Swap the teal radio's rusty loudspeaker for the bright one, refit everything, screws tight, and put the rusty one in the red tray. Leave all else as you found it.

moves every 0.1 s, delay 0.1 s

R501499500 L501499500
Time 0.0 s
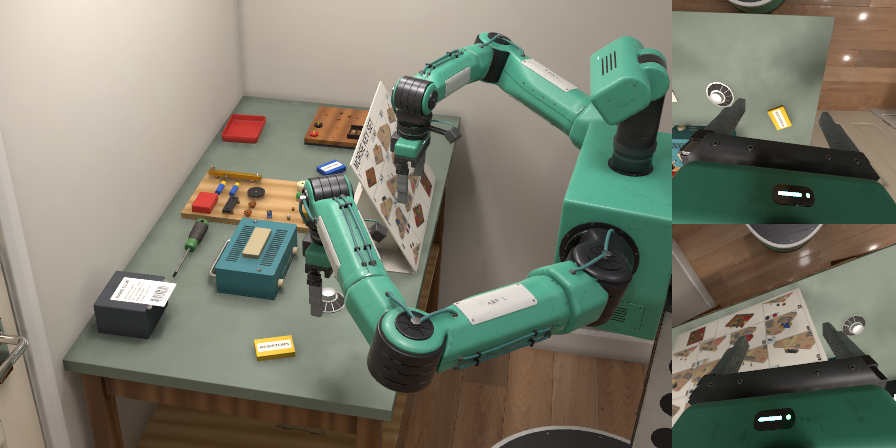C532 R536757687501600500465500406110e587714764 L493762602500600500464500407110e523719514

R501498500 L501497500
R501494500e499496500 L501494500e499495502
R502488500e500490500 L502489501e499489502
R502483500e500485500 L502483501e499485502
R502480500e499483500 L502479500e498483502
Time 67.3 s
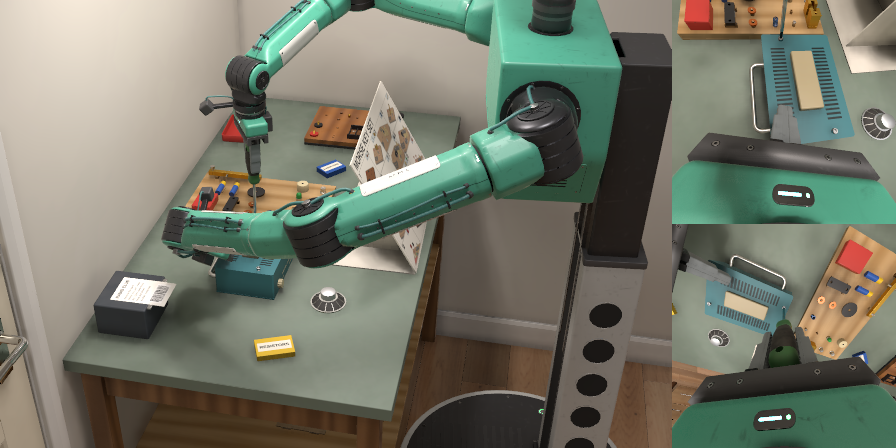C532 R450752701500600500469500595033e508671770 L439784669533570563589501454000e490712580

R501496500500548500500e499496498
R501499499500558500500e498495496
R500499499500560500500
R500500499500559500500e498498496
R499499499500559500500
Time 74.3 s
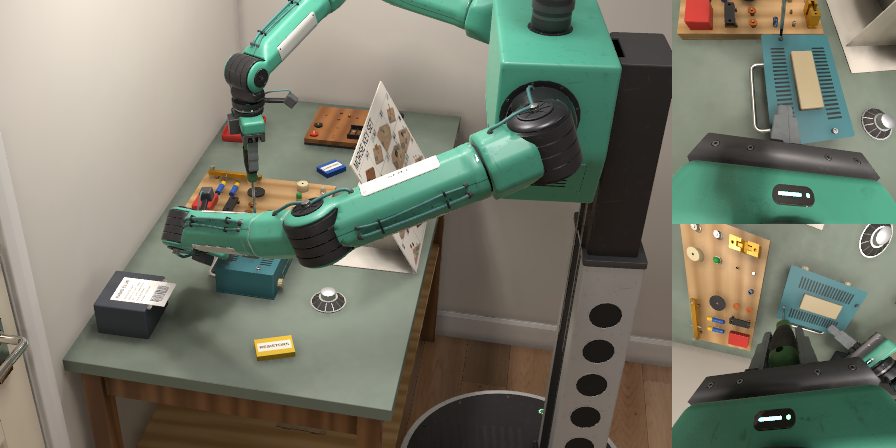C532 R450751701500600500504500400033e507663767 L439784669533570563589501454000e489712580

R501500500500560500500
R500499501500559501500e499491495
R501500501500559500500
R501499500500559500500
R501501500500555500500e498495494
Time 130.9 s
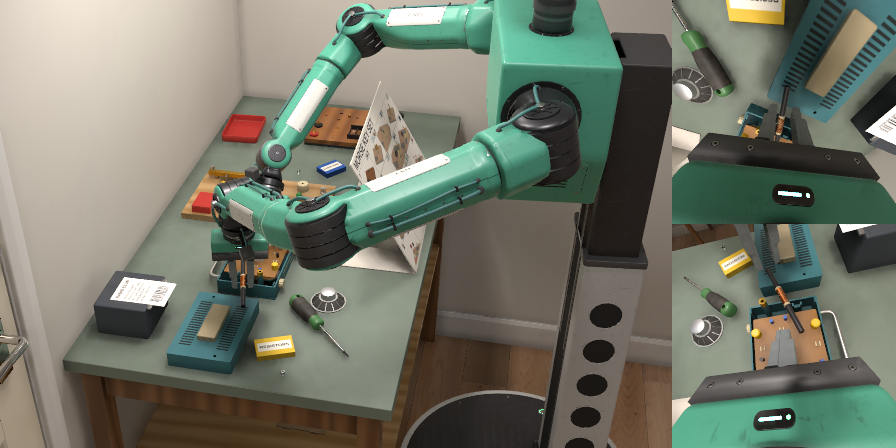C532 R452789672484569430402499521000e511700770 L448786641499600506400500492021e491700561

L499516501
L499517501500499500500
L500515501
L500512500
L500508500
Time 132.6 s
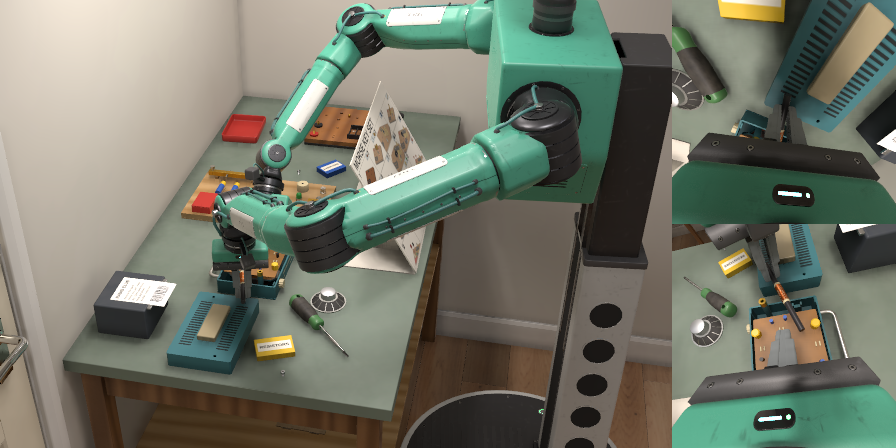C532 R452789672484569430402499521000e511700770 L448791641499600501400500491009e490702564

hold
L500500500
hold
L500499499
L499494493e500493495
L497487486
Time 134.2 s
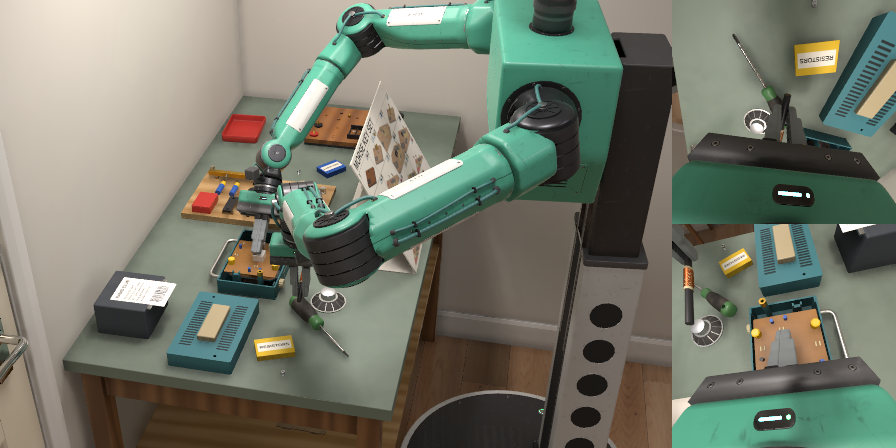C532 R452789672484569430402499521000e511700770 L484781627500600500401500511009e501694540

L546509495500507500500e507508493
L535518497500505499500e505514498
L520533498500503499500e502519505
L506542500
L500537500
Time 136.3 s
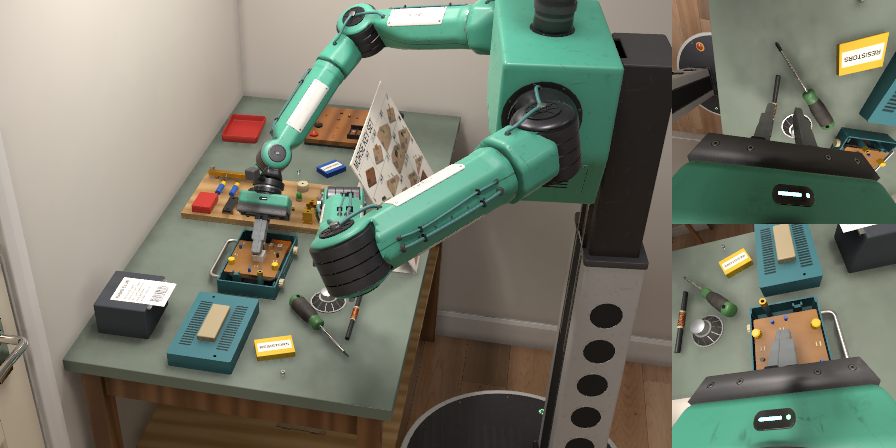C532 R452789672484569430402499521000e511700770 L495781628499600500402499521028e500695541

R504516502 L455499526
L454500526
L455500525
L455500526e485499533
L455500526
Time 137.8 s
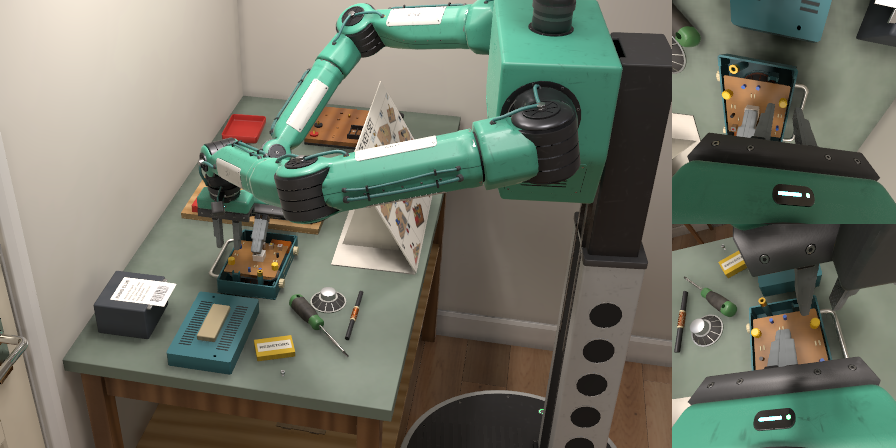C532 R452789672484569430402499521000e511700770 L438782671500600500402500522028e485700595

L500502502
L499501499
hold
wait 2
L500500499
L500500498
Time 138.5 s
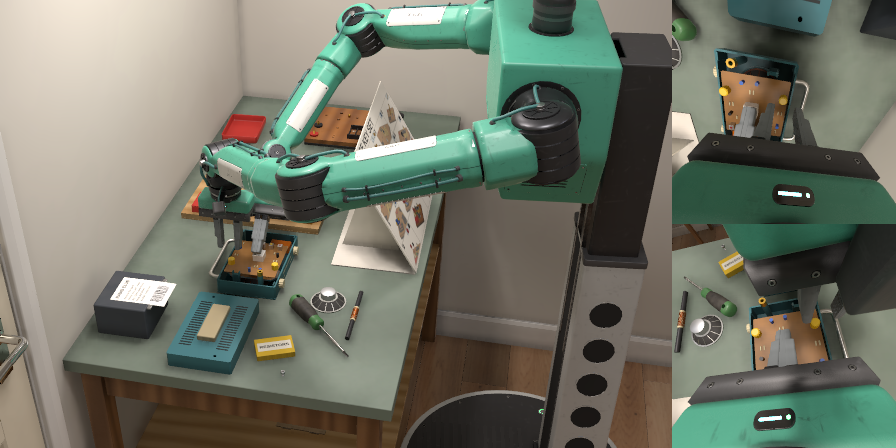C532 R452789672484569430402499521000e511700771 L438783672500600500402500522028e485701596

hold
hold
hold
L500506499
L501512498
L501517498500499500500
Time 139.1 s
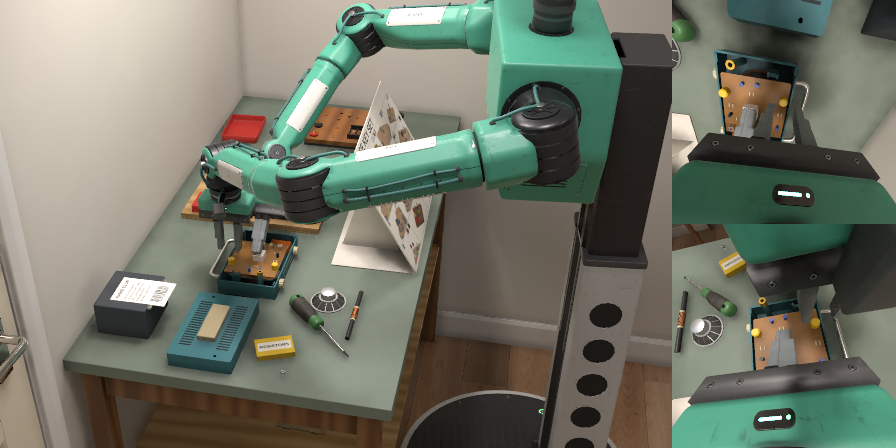C532 R452789672484569430402499521000e511700770 L439785671500600500402500522028e485702595

L501519499
L501518499
L500514499
L500507500
hold
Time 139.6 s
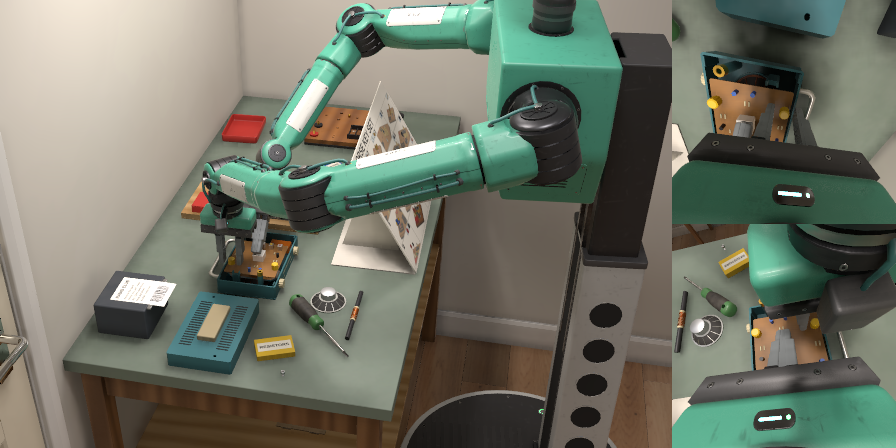C532 R452789672484569430402499521000e511700770 L439793671500600500402500521028e486707597

hold
L500500499500500500472
hold
hold
hold
hold
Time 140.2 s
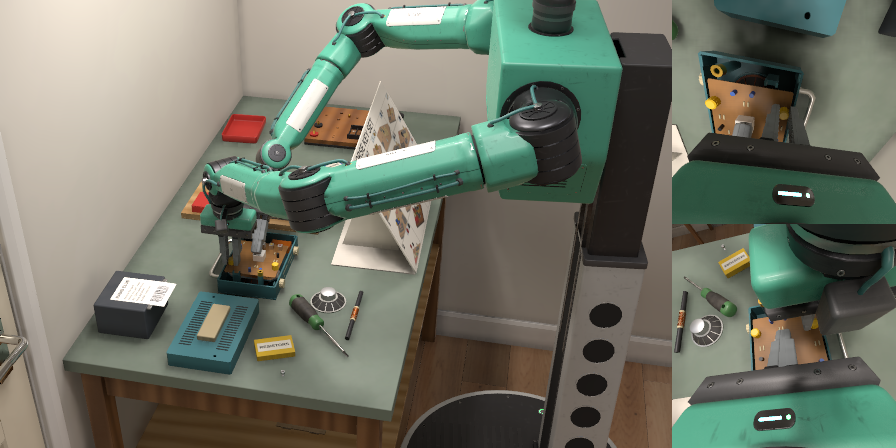C532 R452789672484569430402499521000e511700771 L439793671500600500402500521014e486707597

L500497500e499496503
L500494500
L500491500
L500487500
L501489499
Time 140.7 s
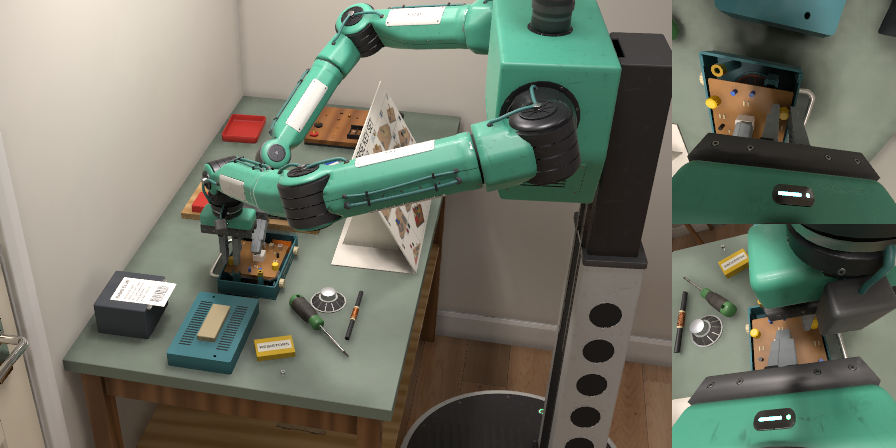C532 R452789672484569430402499521000e511700771 L439790671500600500402500521014e486704596

L500493499
L499497499
hold
hold
L500492499
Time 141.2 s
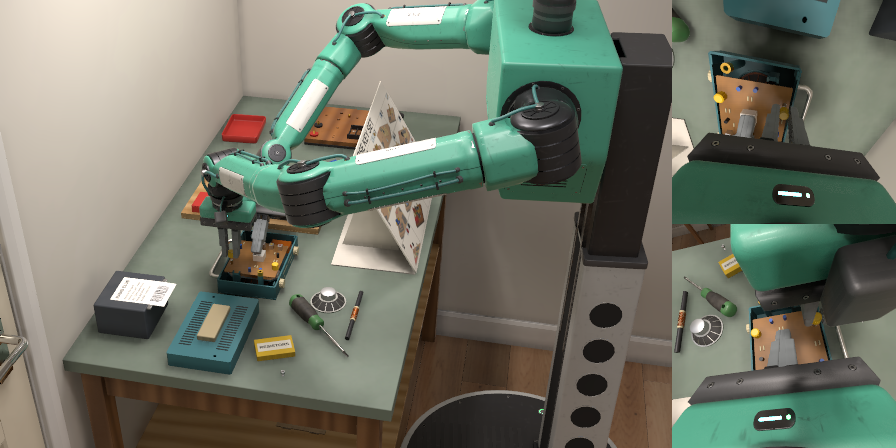C532 R452789672484569430402499521000e511700770 L439788671500600500402500521014e485703596

L500483496
L501481483
L505485467e499488465
L515492458e502489454
L526498457e505493452
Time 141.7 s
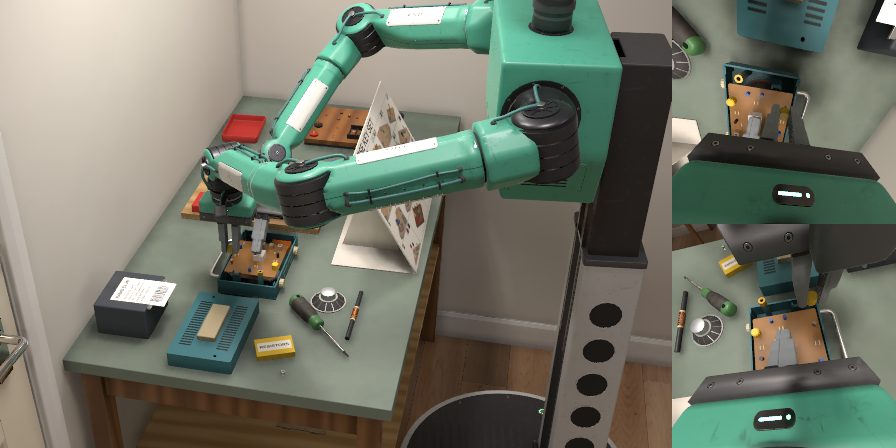C532 R452789672484569430402499521000e511700770 L441780662499600500402499521014e485697581

L532500458e508495452
L533500460e511494453
L534500460
L533503462
L525514471
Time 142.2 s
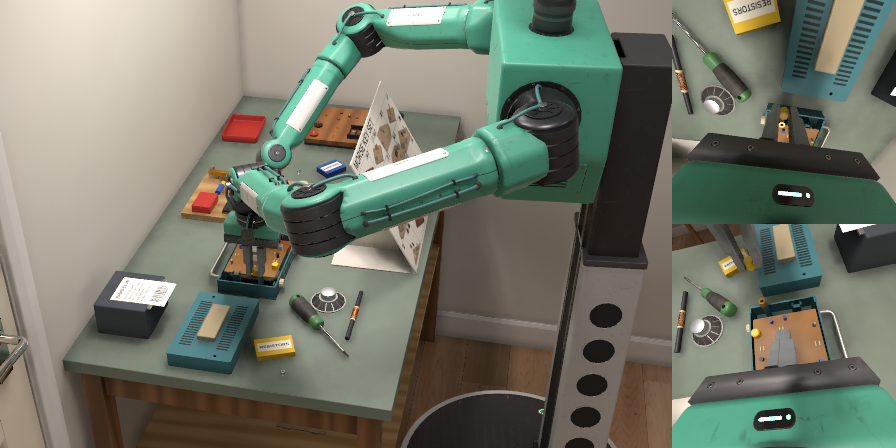C532 R452789672484569430402499521000e511700771 L458780640499600500402499521014e492695556

L517527480
L509537490
L502540497
L500533501e500516509
L500522501e499509508
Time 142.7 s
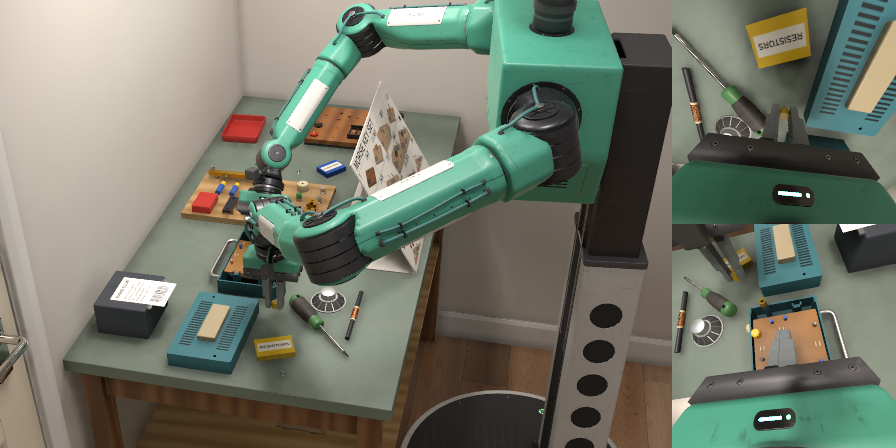C532 R452789672484569430402499521000e511700770 L464796633500600500402500521014e495703554

L500515500
L500511499500500500514
L500506500
hold
hold
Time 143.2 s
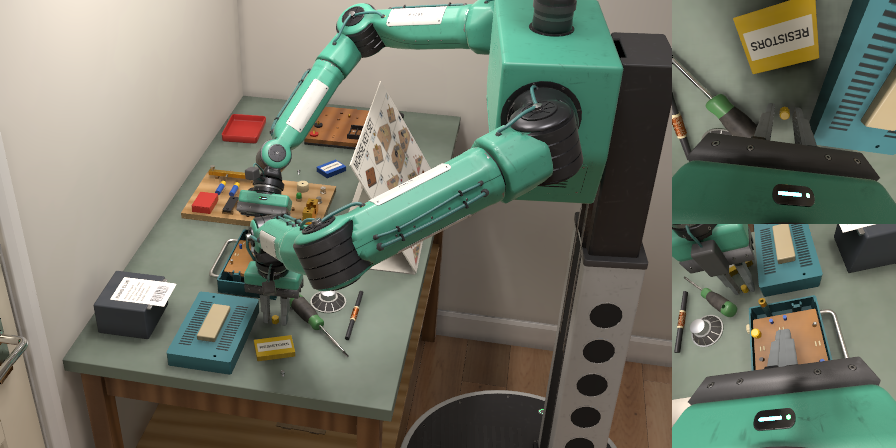C532 R452789672484569430402499521000e511700770 L465803633500600500402500521028e495706555

hold
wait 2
L499490500
L499479500
L499465500
L500456503
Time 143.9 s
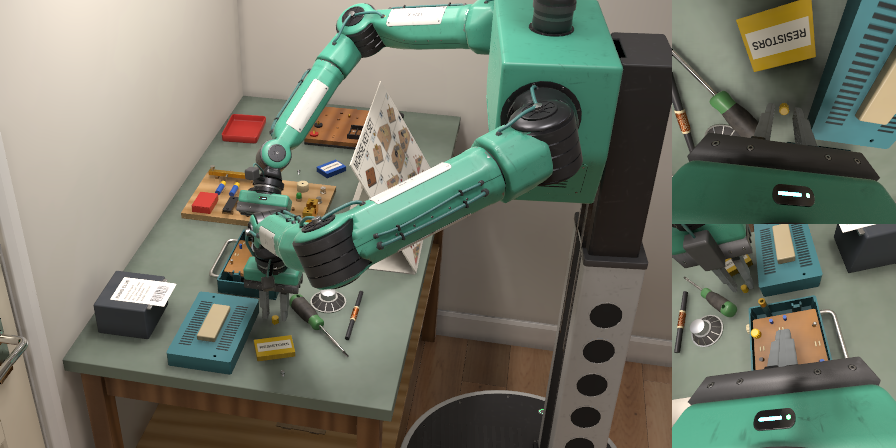C532 R452789672484569430402499521000e511700770 L464797633500600500402500521028e495701553

L500458514e494479502
L499471527e489486518
L498485542e485496535
L497495552e485504544
L498500554e487508548
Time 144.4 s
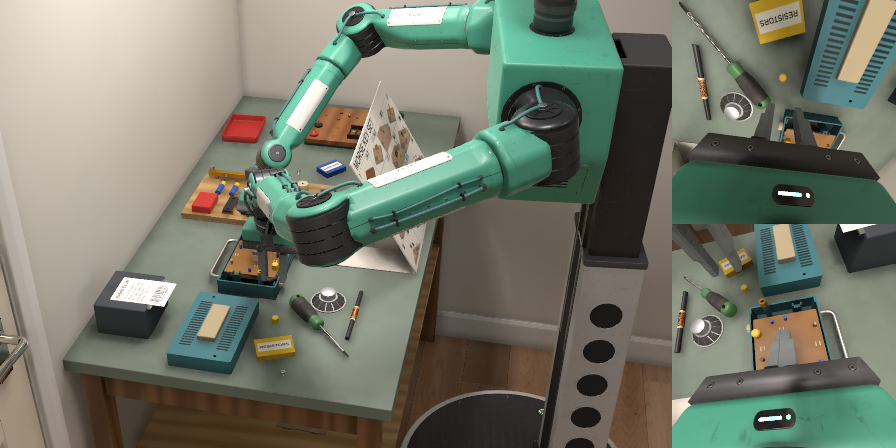C532 R452789672484569430402499521000e511700770 L464781646500600500402500521028e489696565

L498501550e490507546
L498504537e494507535
L499506522e497505523
L499505509e500504508
hold
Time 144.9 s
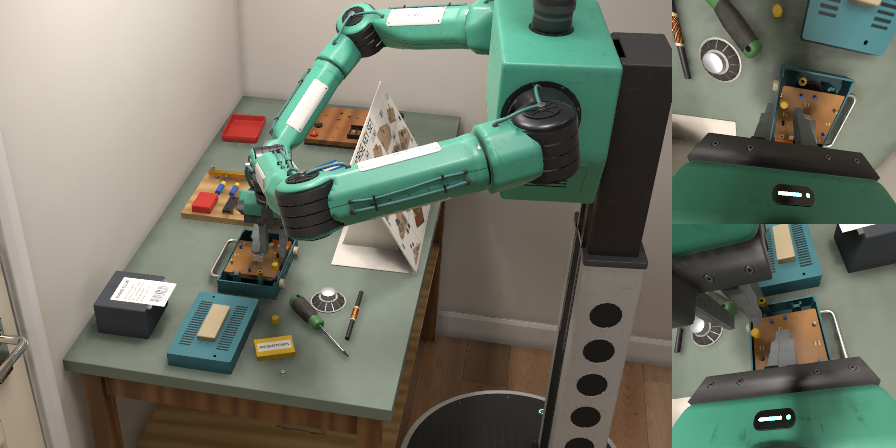C532 R452789672484569430402499521000e511700770 L463782666500600499402500521028e486699581

L500501499
hold
L500501500
L500506501
L499511501
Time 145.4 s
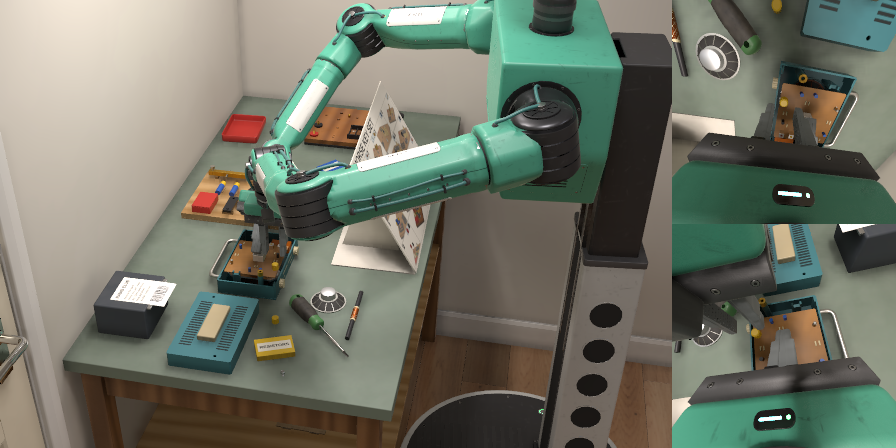C532 R452789672484569430402499521000e511700770 L463784666500600500402500521028e486700581

L499516501
L499519500
L500518500
L500514499
L500507500
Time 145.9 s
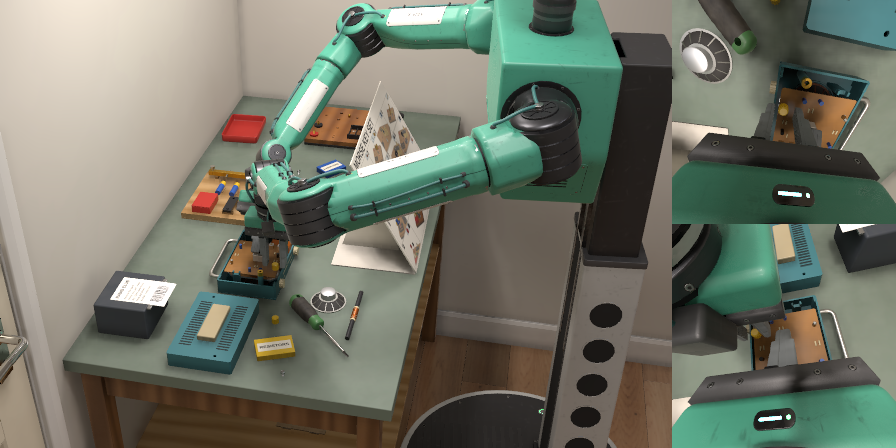C532 R452789672484569430402499521000e511700770 L463792667500600500402500521028e487705583

hold
hold
L499500499501500500472
hold
hold
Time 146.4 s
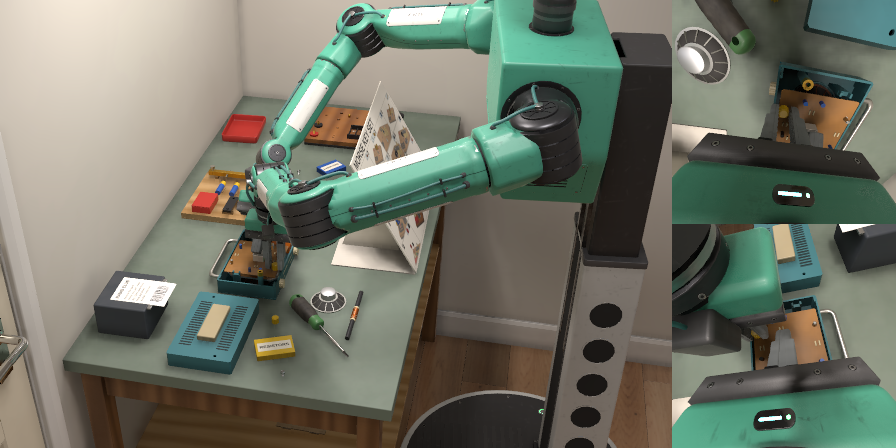C532 R452789672484569430402499521000e511700770 L463793667500600501402500521014e487705582

hold
hold
L499497499
L499494499
L499491500
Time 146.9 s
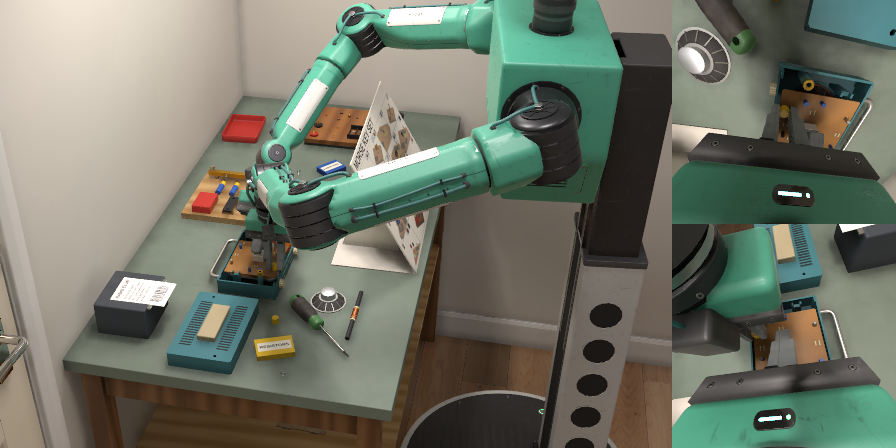C532 R452789672484569430402499521000e511700770 L463792667500600501402500521014e487705582

L499489500
L499491500
L500493500
L500496500
hold
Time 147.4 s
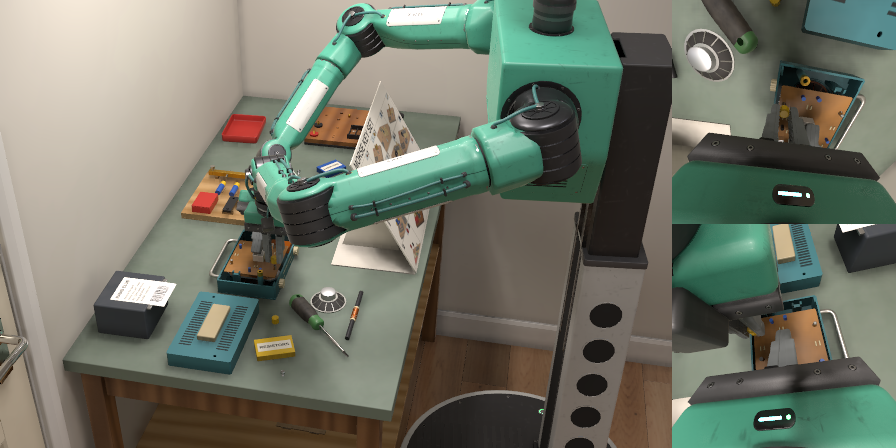C532 R452789672484569430402499521000e511700770 L463788667500600501402500521014e486703581

hold
hold
R505511502 L500491498e498492499
R506506502 L500482495
R505500502502499499500 L500480481
R504496501502499499540 L502485464
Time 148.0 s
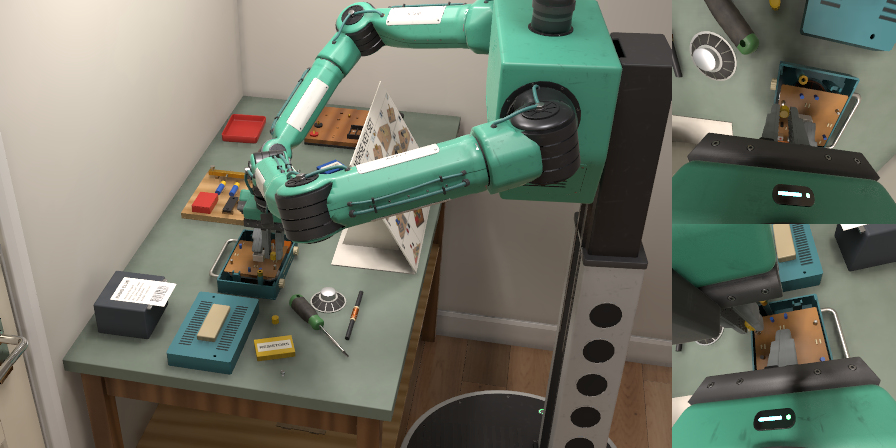C532 R453789673485570430402500521000e511698771 L462783665500600501402500521014e486699577

R503495500502499500540 L503492450
R502497498501499500534 L503497445e512492454
R502503501500500500500 L503499442499500500500e515491453
R502507503 L503501445e517493456
R502510504 L503509453e516500466
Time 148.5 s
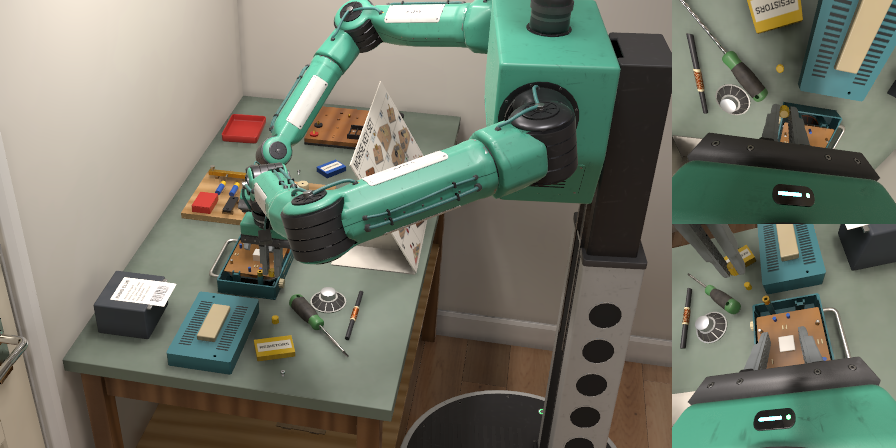C532 R454789673486571431402500520042e511698771 L463780638500600500402500521014e493694552

R501510503500500500460 L502518463e513506477
R501506501500500500460 L502533480e507515493
R501502500500500500468 L501543492e502523506
L501537500e499520511
L501526501
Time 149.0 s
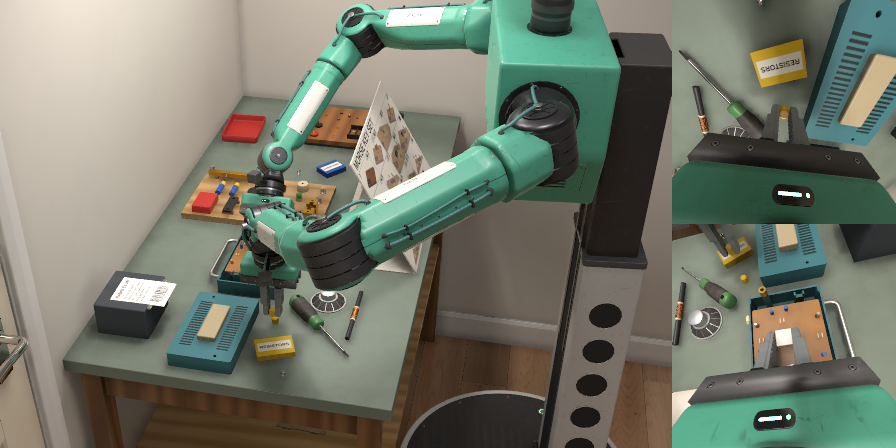C532 R454792674486571431402500520023e511700771 L464795625501600500402501521014e497701548

L501517501
L501512500500500500514
L501506500
hold
hold
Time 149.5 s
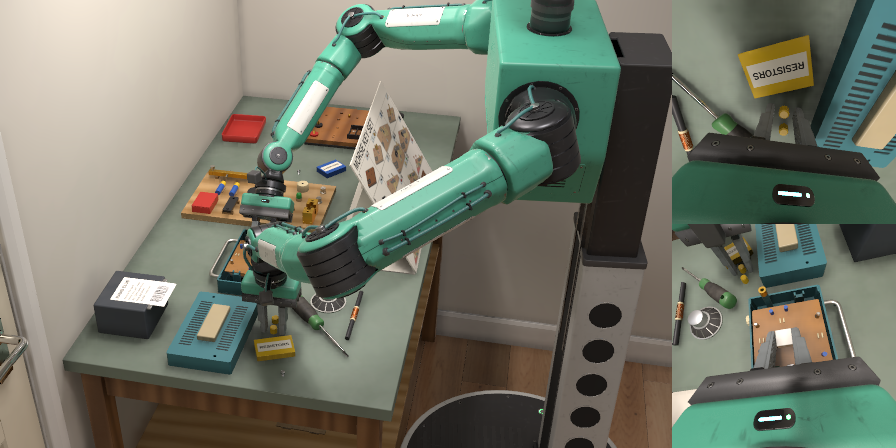C532 R454792674486571431402500520023e511700771 L464803625500600500402500521028e497704549

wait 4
L501499500
hold
hold
R501496500 L501490500
R501491500 L501479501
R501485500 L501465501
R502482500 L502457501500500500497e498478493
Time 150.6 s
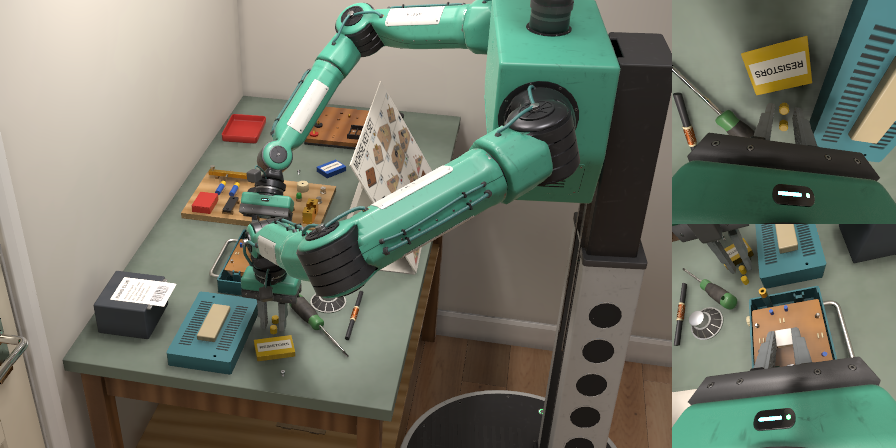C532 R454790674486571431402500520023e511698772 L464797625500600500402500521028e498701547

R502473502 L501459504500497500500e497478496
R503467507 L500469510500492500500
R505472522e510479519 L500482520500479500500
R509482536 L500492530500466500500
R511490545 L500498537500459500500
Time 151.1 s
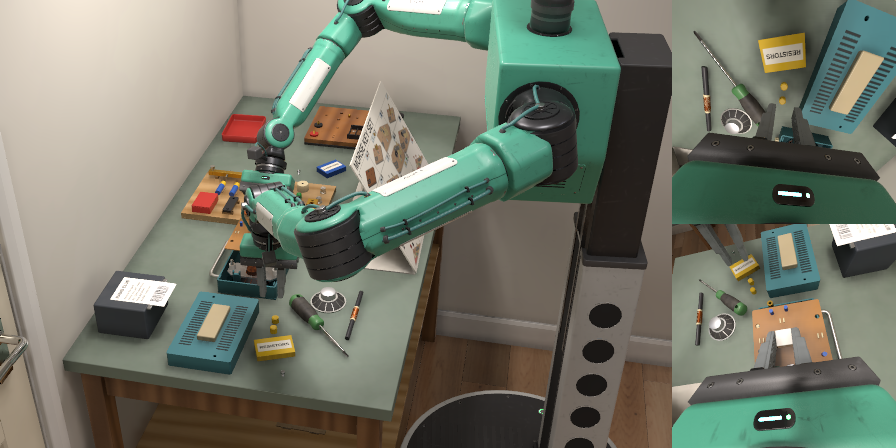C532 R455777680486571431402500521023e515687781 L464781631500600500400500499025e495695550

R512493548 L500499540500457500500
R512494547 L499499541500456500500e488510536
R511494543 L500500541500455500500e489510538
R508496532 L499499540500456500500e491511538
R506498521 L500500538500456500500e493512537
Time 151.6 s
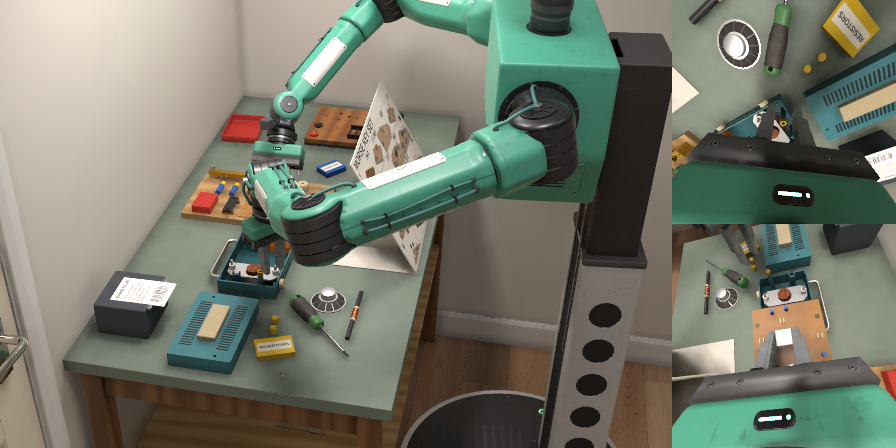C532 R460774705486571431402500520023e530687796 L463781653500600500432500427025e489701569

R503499509 L500501531500461501500e496511530
L500504524501469501500e498511524
L500509514501482500500
L500512506501493500500
L501508502
